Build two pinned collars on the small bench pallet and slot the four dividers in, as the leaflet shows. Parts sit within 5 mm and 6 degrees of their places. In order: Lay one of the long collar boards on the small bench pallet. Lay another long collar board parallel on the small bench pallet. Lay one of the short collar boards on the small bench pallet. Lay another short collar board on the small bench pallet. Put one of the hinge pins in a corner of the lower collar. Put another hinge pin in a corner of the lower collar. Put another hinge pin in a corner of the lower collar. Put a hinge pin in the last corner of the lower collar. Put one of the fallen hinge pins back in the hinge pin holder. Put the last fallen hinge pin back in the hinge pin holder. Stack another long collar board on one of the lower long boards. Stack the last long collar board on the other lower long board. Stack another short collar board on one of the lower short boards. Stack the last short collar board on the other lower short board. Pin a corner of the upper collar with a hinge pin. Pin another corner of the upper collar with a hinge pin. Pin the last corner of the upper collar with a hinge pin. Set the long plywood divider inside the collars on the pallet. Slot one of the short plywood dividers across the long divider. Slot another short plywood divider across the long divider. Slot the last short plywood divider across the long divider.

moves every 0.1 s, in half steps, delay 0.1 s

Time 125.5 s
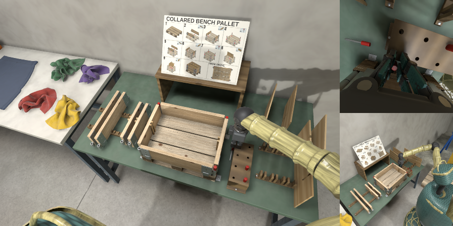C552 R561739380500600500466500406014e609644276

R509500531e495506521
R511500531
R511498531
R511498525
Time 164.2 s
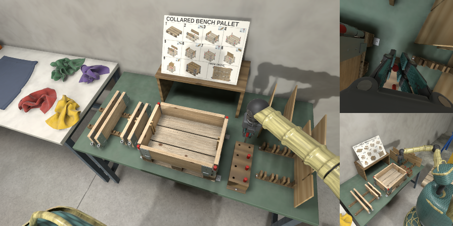C552 R575729387502600508594501466014e614653271

R495482493485500505500e495498515
R500476500493500503500e496498509
R501478504
R501482504
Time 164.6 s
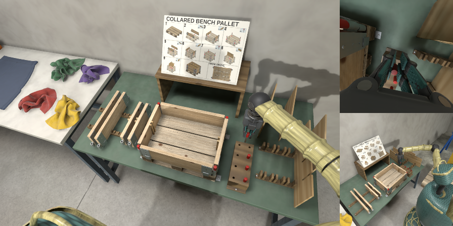C552 R575724387499600501594501466014e613651273

R499488504
hold
hold
hold
R498492498500500498500
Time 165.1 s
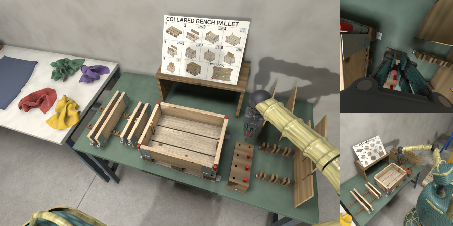C552 R575724387499600501594501466014e612651274

R501486494
R507486485502500498500
R515494477
R520500476
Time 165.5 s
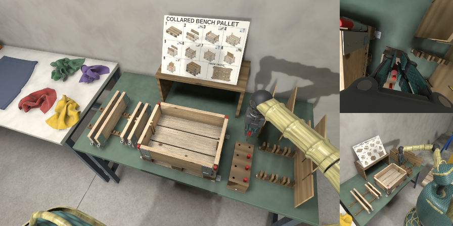C552 R577722384500600502594500466014e614651270

R517502481
R509500488
R504500493
R501500496
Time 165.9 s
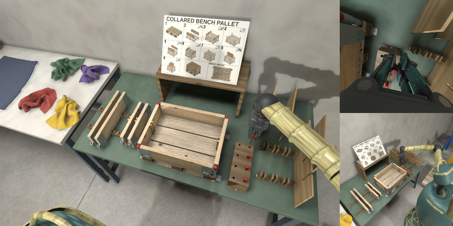C552 R579722381500600502594500466014e615652266

hold
hold
R496500491
R495500485
